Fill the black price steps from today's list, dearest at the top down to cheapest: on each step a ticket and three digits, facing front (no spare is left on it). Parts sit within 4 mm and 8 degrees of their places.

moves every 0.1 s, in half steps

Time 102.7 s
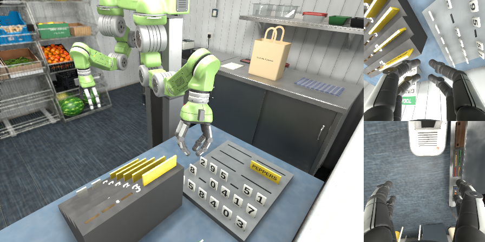C531 R387630503500600500564500423126t518426647i518574647m482574647r482426647e409596572 L517607382492596472596515523016t518516646i518484646m482484647r482516646e489584458

L588556544515468504500
L579566542516466502500
L569578539517466501500
L558588533518466499500
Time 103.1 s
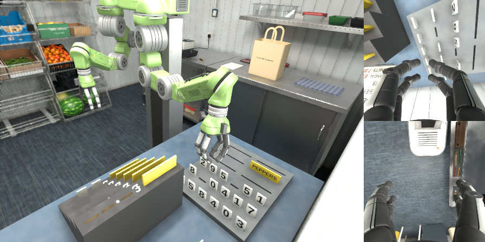C531 R387630503500600500564500423126t518426647i518574647m482574647r482426647e409596572 L533623390495598482587513547016t518516646i518484646m482484647r482516646e494588460

L547594527521466499500
L537594521521466496500
L524586514519470495500
L512568507515476497500
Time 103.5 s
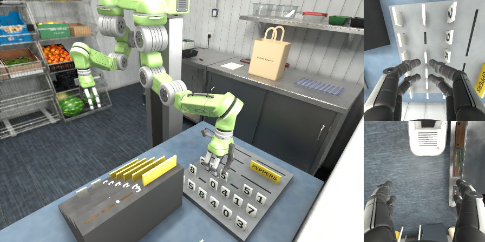C531 R387630503500600500564500423126t518426647i518574647m482574647r482426647e409596572 L541642394499600496574503568016t518516646i518484646m482484647r482516646e497593458

L503550502510484497500
L499536502505492497500
L499520502
hold
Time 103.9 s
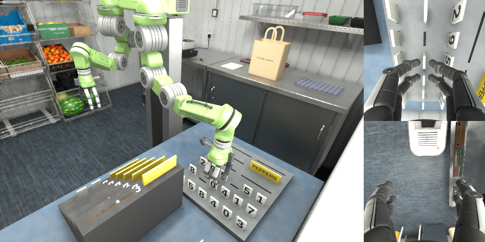C531 R387630503500600500564500423126t518426647i518574647m482574647r482426647e409596572 L541649394500600500570500572016t518516646i518484646m482484647r482516646e497596457

L500500503
hold
hold
L500512500
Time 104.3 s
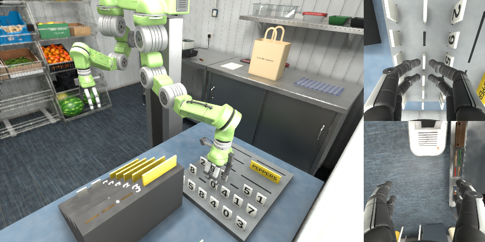C531 R387630503500600500564500423126t518426647i518574647m482574647r482426647e409596572 L541649394500600500570500571016t518516646i518484646m482484647r482516646e497596457

L500526500t500498500i500501500m500502500r500498500
L499530502t500496499i500506498m500506498r500494498
L499524502t500499500i500501500m500501500r500499500
L498514503t500496499i500507498m500507498r500494498
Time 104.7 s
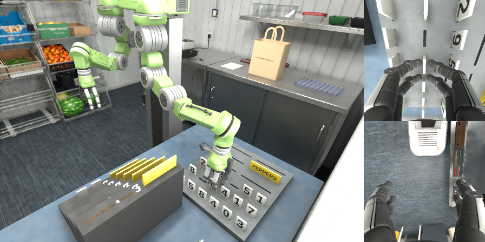C531 R387630503500600500564500423126t518426647i518574647m482574647r482426647e409596572 L541655394500600500570500571010t518514646i518487646m482487646r482513646e497598457

Lt500491497i500513495m500513495r500487495
Lt500501501i500498501m500498501r500501501
Lt500503501i500495502m500498502r500503502
Lm500499503r500501503
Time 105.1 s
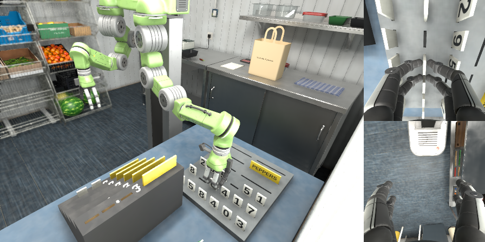C531 R387630503500600500564500423126t518426647i518574647m482574647r482426647e409596572 L541655394500600500570500571010t518513646i518488646m482489646r482511646e496599457

L502500501i500498501
Lm500505500r500496500
Lm500505500r500495500
Lt500498499i500504499m500504498r500496498
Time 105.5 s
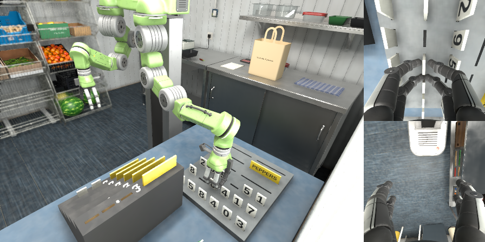C531 R387630503500600500564500423126t518426647i518574647m482574647r482426647e409596572 L541655394500600500570500571011t518514646i518487646m482494647r482508647e497599457

Lt500491496i500514494m500513493r500487493
Lt500496501i500504501m500502500r500497500
L499498502t500501502i500499502
Lt500497499i500506498m500509496r500492497
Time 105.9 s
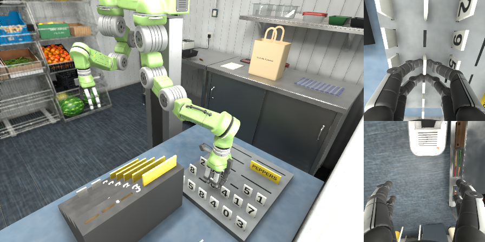C531 R387630503500600500564500423126t518426647i518574647m482574647r482426647e409596572 L541655394500600500570500571005t518511647i518490647m482493647r482507647e497599457

Lt500490494i500517490m500519489r500482489
Lt500482491i500526486m500529483r500472484
hold
Li500523488
hold
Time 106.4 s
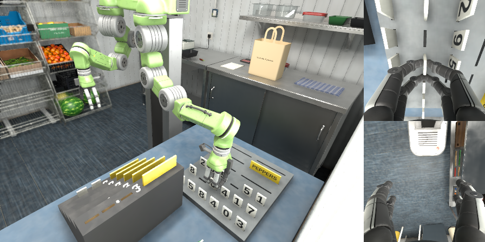C531 R387630503500600500564500423126t518426647i518574647m482574647r482426647e409596572 L541655394500600500570500571000t518509645i518493645m482496646r482505646e497599457

hold
Lm500527484
L499492502
L499484502
L500480503
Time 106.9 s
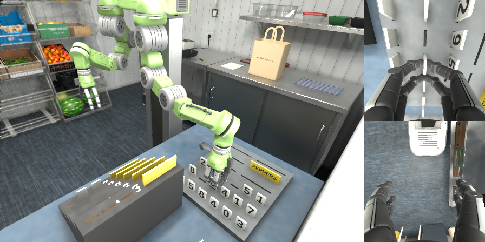C531 R387630503500600500564500423126t518426647i518574647m482574647r482426647e409596572 L541653394501600500570500571000t518509645i518493645m482496646r482505646e496598457

L499482504
L498482503
L499480502
L502478501
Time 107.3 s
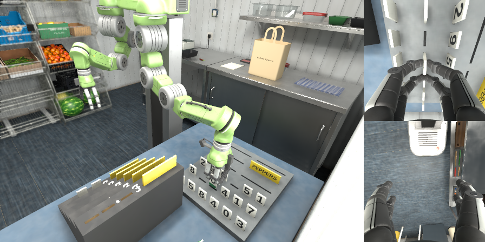C531 R387630503500600500564500423126t518426647i518574647m482574647r482426647e409596572 L541650394501600500570500571000t518509645i518493645m482496646r482505646e496597457

L502476501
L499482502
hold
hold
hold
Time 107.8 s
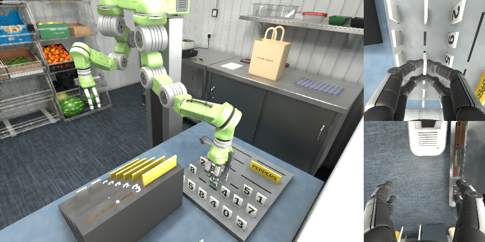C531 R387630503500600500564500423126t518426647i518574647m482574647r482426647e409596572 L541647394500600500570500571000t518509645i518493645m482496646r482505646e497595457

L488476508494508501500
L476452514487518500500
L464438520481526498500
L453434524477532497500
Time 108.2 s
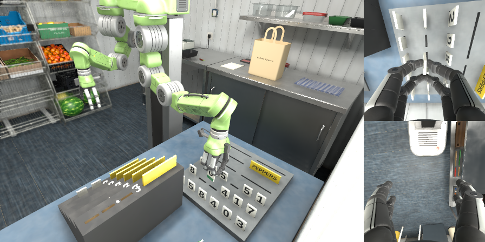C531 R387630503500600500564500423126t518426647i518574647m482574647r482426647e409596572 L537639396501600492578505563000t518509645i518493645m482496646r482505646e493595462

L446426523473538496500
L445418520469542494500e463510553
L446408513469542491500e468508544
L446404503472540488500e478508528
